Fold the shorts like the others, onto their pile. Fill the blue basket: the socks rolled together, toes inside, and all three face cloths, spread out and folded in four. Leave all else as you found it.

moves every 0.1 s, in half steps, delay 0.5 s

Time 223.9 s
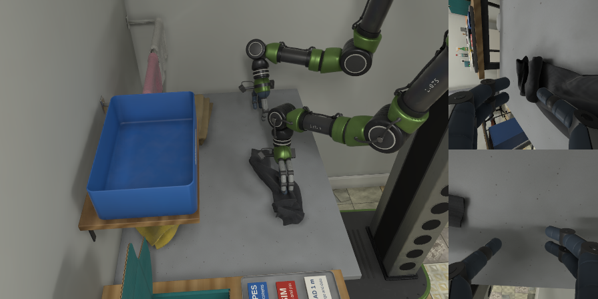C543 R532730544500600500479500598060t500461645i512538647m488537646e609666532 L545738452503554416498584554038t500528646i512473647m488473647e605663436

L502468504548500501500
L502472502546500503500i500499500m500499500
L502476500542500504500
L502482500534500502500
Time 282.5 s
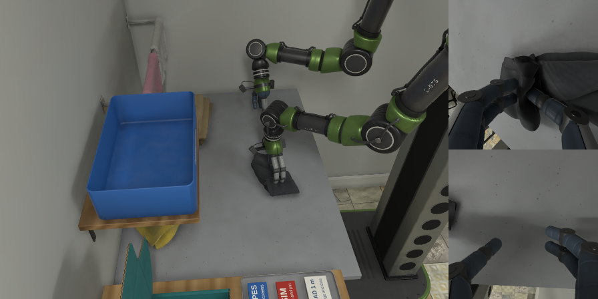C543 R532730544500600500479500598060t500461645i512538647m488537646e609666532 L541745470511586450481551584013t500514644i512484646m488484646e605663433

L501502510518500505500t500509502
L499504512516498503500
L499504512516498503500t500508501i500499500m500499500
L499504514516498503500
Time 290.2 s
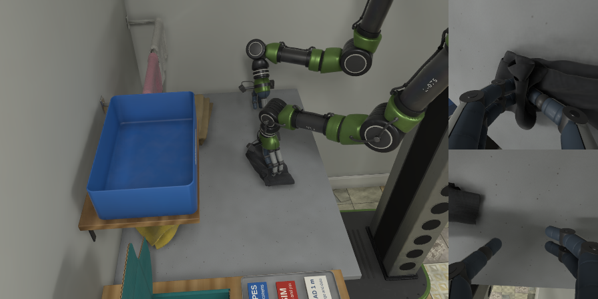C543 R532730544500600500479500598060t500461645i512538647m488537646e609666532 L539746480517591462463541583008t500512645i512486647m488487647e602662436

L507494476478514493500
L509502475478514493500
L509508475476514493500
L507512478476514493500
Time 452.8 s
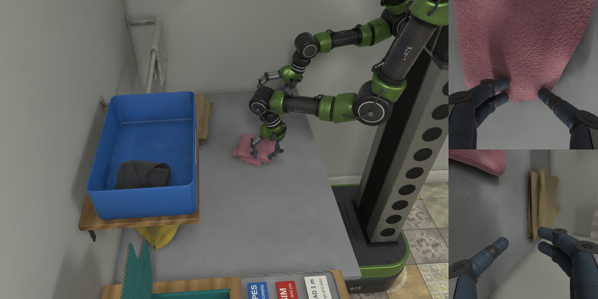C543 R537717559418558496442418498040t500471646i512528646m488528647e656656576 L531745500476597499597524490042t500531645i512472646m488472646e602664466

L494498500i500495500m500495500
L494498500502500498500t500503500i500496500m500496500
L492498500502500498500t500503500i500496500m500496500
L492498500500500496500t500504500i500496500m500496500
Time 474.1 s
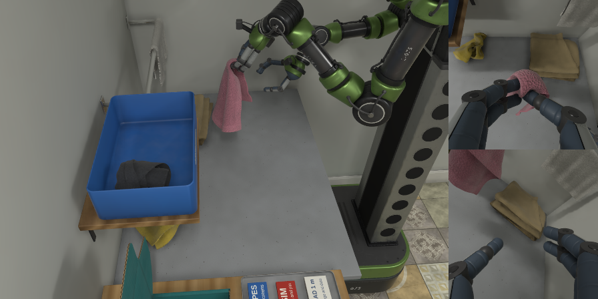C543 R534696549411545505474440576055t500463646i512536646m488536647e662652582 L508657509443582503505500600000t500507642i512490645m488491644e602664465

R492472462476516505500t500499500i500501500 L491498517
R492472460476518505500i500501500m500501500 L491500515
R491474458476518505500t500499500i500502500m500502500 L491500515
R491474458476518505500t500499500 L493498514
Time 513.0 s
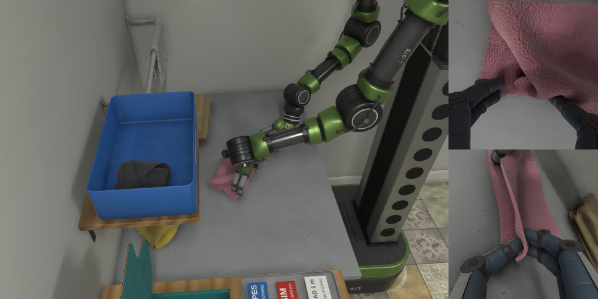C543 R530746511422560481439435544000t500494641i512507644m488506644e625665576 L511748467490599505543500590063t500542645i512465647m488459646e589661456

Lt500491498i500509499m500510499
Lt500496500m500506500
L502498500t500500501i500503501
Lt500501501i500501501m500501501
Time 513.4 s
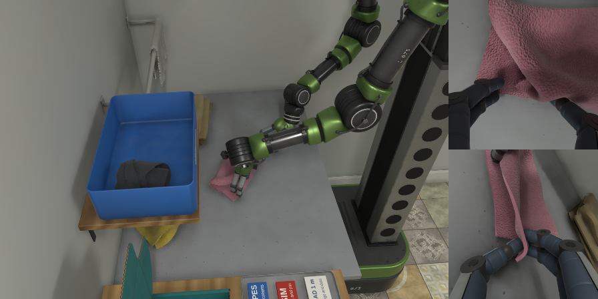C543 R530746511422560481438435544000t500494641i512507644m488506644e625665576 L511748466490599505543500590051t500535645i512471646m488463646e589661455

Lt500501501
Lt500501501i500500501
L502498500
L502492500t500504501i500496501m500497501
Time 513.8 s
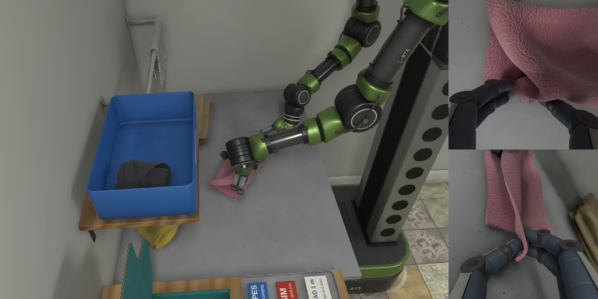C543 R530746511422560481438435544000t500494641i512507644m488506644e625665576 L511748466490599505543500590028t500523644i512481645m488475645e589661455

L502484500t500504501i500492501
L502472500t500508500i500486500m500492500
L500460500t500507500
L498448494m500495500
L495436488i500497500
L493426478
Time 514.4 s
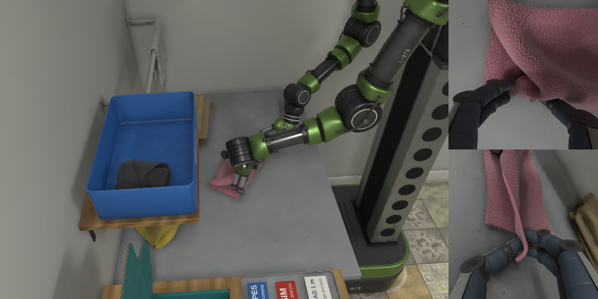C543 R530746511422560481438435544000t500494641i512507644m488506644e625665576 L511747466491599505543500590034t500527645i512478647m488474647e589661455

L490424475
L488432475
L491446479
L495466486
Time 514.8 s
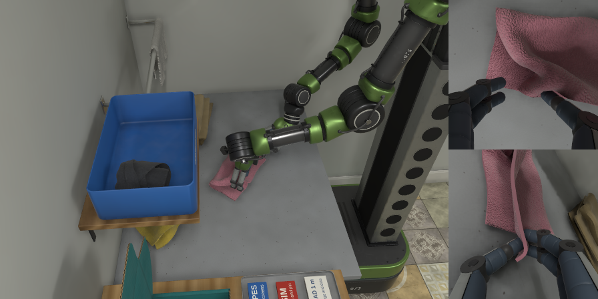C543 R530746511422560481439435544000t500494641i512507644m488506644e625665576 L511739466490599505543500590049t500534645i512467646m488467647e591662455

hold
L500494498
hold
hold
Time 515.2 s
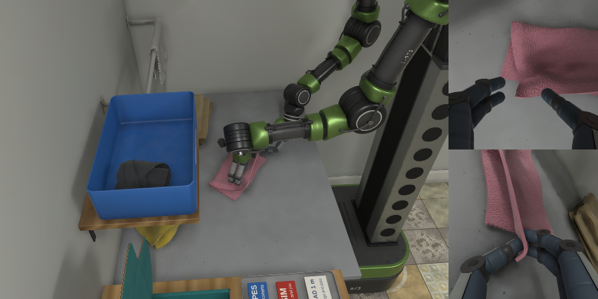C543 R530746511422560481438435544000t500494641i512507644m488506644e625665576 L509729462490599505543500590050t500534645i512467646m488467647e591662454

hold
hold
L508506500498494498500t500499500i500501500m500501500
L514514499498488496500t500496500i500503500m500504500
L524526499496482494500t500497500m500503500
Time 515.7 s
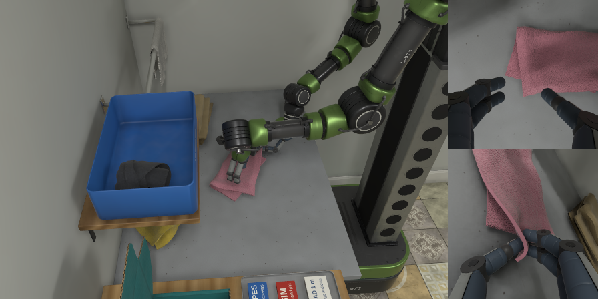C543 R530746511422560481438435544000t500494641i512507644m488506644e625665576 L508727461490599505543500590050t500534645i512467646m488467647e591662454

L530536498496478494500t500495499i500504499m500504499
L536546496496476494500t500498500i500502500m500502500
L536552496496476494500t500496500i500503500m500504500
L532554496496478494500t500499501m500502501
L524552497496480496500t500496499i500504499m500504499
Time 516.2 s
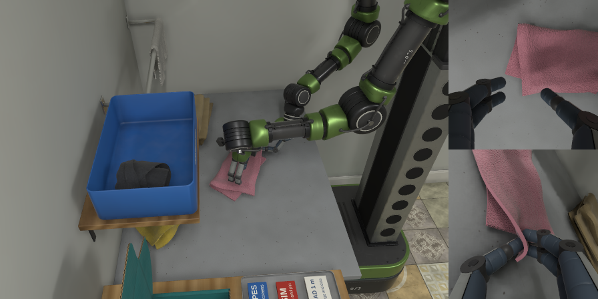C543 R530746511422560481438435544000t500494641i512507644m488506644e625665576 L510729460492600504539500592045t500531645i512469646m488470647e592662454

L516548499498486498500t500500501i500500501m500501500
L510544499t500501500i500500501m500499500
L504536500
L502526500m500499500
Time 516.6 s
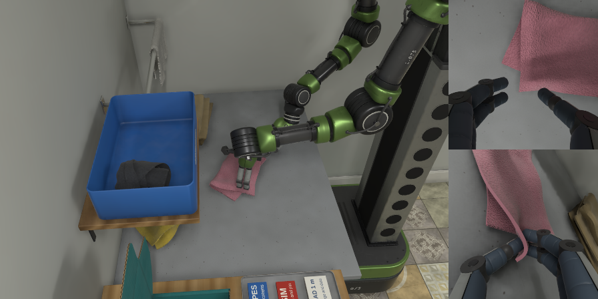C543 R530746511422560481439435544000t500494641i512507644m488506644e625665576 L515737460495600500527501596038t500528645i512472646m488473647e597663455

L502516500
hold
hold
hold
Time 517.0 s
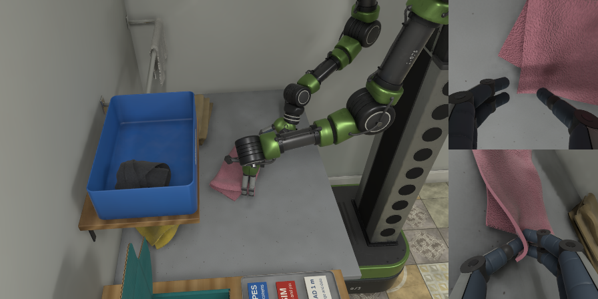C543 R530746511422560481438435544000t500494641i512507644m488506644e625665576 L517744459496600499521502598038t500528645i512473647m488473647e597663455

L500504500
L500508500
L498510500
L498510500t500497500i500502499m500502500
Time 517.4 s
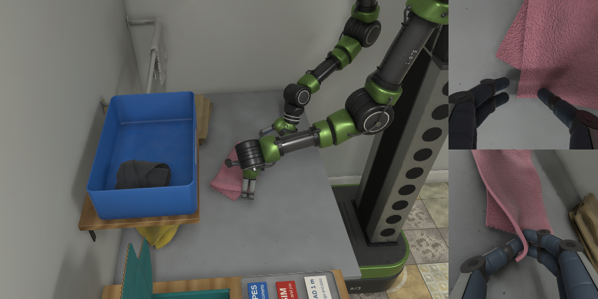C543 R530746511422560481439435544000t500494641i512507644m488506644e625665576 L517746459496600499521502598039t500529645i512473647m488473646e597663455

L500508502i500504499m500503500
L502506504i500504500
L502504506t500497499i500503499m500502499
L502504506t500490497i500508498m500507498
L502504506498500500500t500496500i500503500m500504500
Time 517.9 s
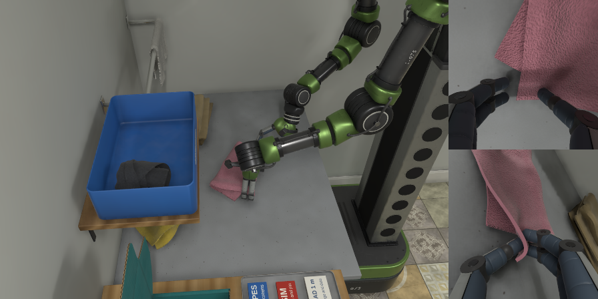C543 R530746511422560481439435544000t500494641i512507644m488506644e625665576 L517748459496600499521501598038t500528645i512473647m488473646e596663455

L504504508t500498501i500503501
L504502508t500499502i500502501m500502501
L504502508498500500500t500499502i500504501m500503501
L504502508t500498501i500504500m500504500
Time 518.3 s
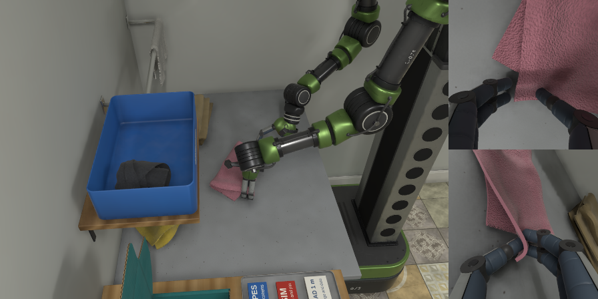C543 R530746511422560481439435544000t500494641i512507644m488506644e625665576 L517748460496600500521501598029t500524644i512478646m488477646e595663455

L504502508t500498501i500505500m500504500
L504504508496500500500t500497501m500505500
L504502508t500494498i500507498m500506498
L504502508t500486494i500513495m500513495
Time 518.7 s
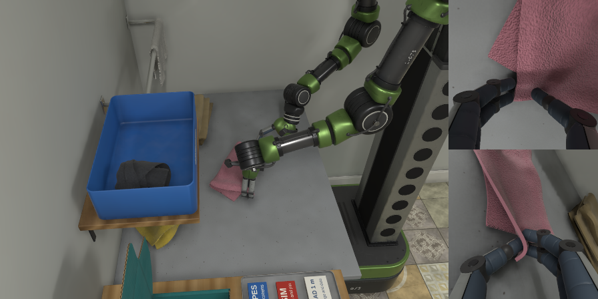C543 R530746511422560481439435544000t500494641i512507644m488506644e625665576 L517748461496600499521502598020t500518644i512482647m488481646e596663455

L504504508t500479489i500519492m500518492
L504502506498500500500t500483491
L504500506m500512495
Lt500485493
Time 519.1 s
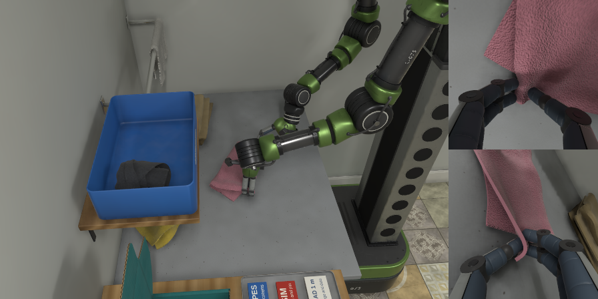C543 R530746511422560481439435544000t500494641i512507644m488506644e625665576 L517748462496600498521503598010t500514644i512487646m488486646e597663456

hold
hold
Li500514494
Lt500485492m500512495
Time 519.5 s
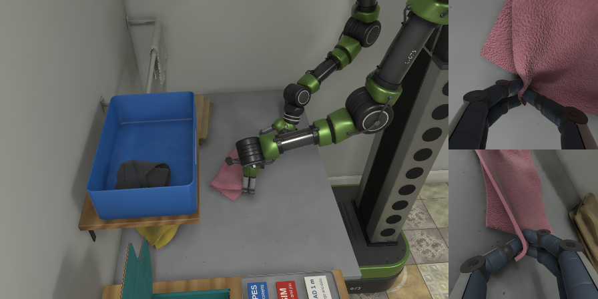C543 R530746511422560481438435544000t500494641i512507644m488506644e625665576 L517748463496600497521504598000t500508641i512493644m488493643e597663456

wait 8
R498492500500498500500 L498492500502504504500
R496486500502496500500 L492482500504510508500
R490474499502494500500 L484468499507516512500
R488466497504492498500 L478454499509520513500
R484458495504492498500 L472448500511522515500
R480454495504492498500 L466444500511524517500
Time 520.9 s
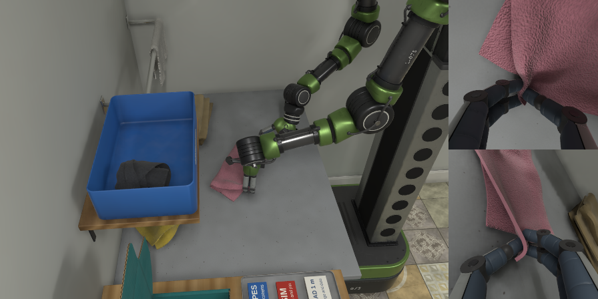C543 R529746511422560481438435544000t500494641i512507644m488506644e625665576 L518748464496600497521504598000t500507642i512492645m488493644e597663456

R478452497500498498500 L462446502511520519500
R476450499496502496500 L458446505511518521500t500484492
R474450502494506496500 L454450509511514521500
R470448502492508496500 L449450511509514521500
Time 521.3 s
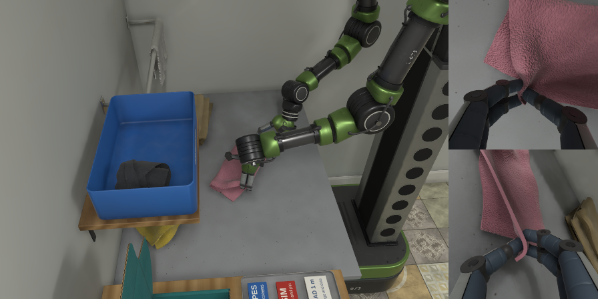C543 R528742510424561479436435540000t500494641i512507644m488506644e625665576 L514742464489599502530501595000t500507642i512493645m488493644e598663456

R468452502492510496500 L445454513509512521500i500515493
R466458504492510496500 L443460516509512523500
R464464506492508495500 L441468520511510523500
R460472508494506494500 L439474522511508521500
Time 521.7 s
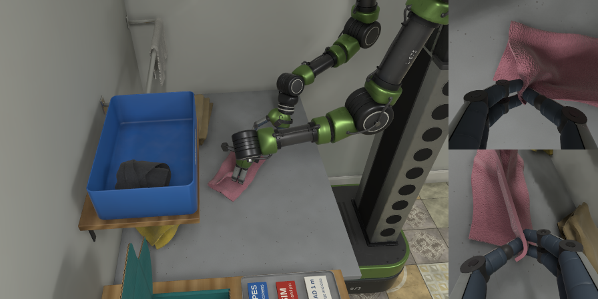C543 R524734510425562478435436541000t500494641i512507644m488506644e624665575 L507734464478597510540499592000t500507642i512492645m488493644e596663455

R459478513494506496500 L437478524511508521500
R459482515496506496500 L439480526511508519500
R465486514496504496500 L447484523511506519500
R475490512498504496500 L459488519509506515500
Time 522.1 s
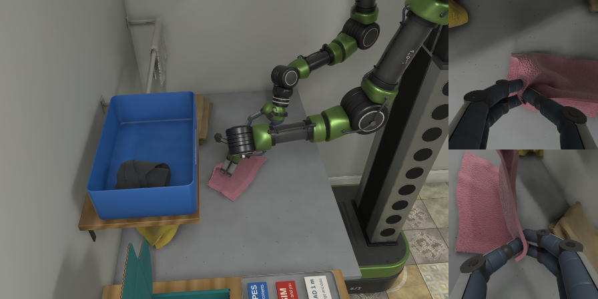C543 R518727510425563479436440547000t500494641i512507644m488506644e622665573 L498727467468593517546500589000t500507642i512492645m488493644e592662454

R485494509 L477494511507502512500
hold
hold
R502498502 L502498500500500502500
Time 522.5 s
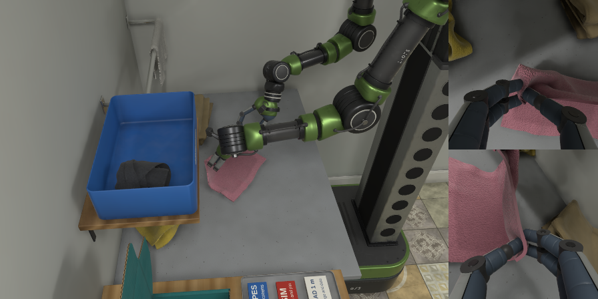C543 R511724512426565479436443551000t500494641i512507644m488506644e618666570 L487724471459588525550499587000t500507642i512492645m488493644e586660454

hold
hold
R500510500498500500500 L498510502498502498500
R498524498 L496522504498502496500
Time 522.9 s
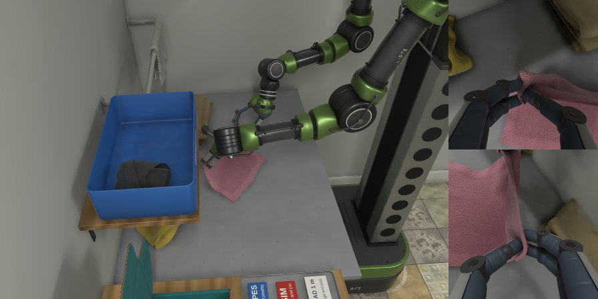C543 R509723513427565480435444552000t500494641i512507644m488506644e617666569 L484723472455585527551499586000t500507642i512492645m488493644e585659453

R494544498498502500500 L494540504496502494500
R492556496498502500500 L494554504496502494500
R492560495498502500500 L494558504496504492500
R494556492498502500500 L496554502496504492500
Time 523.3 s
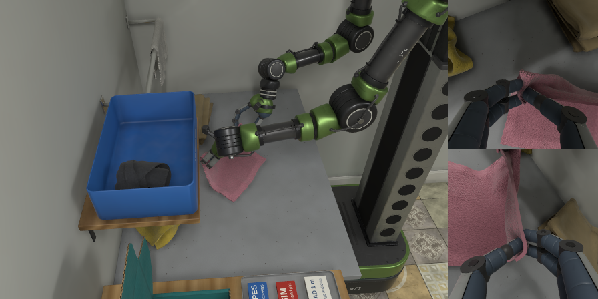C543 R509723513427565480435444552000t500494641i512507644m488506644e617666569 L484724472455585527551500586000t500507642i512492645m488493644e584659453

R505544490498502502500 L504542498493504490500
R517532487 L516532493493502488500m500512495
R531522480498500504500 L529520484491500489500
R542518473 L541516477491500487500
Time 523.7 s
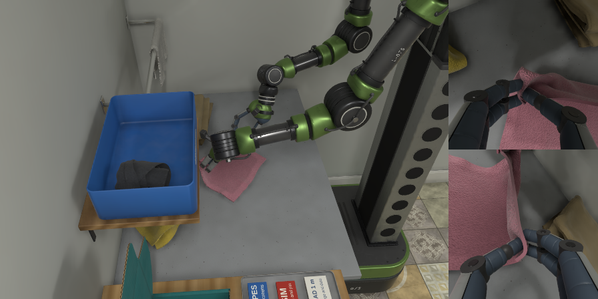C543 R508732513427565480436445553000t500494641i512507644m488506644e614666568 L483731473458587526552500585000t500507642i512492645m488493644e579657453

R548516471500500504500 L548512471491500487500
R550514469500500504500 L548512471491500485500
R544512471498500504500 L544512473491500485500
R540512473498500504500 L541512475489500485500
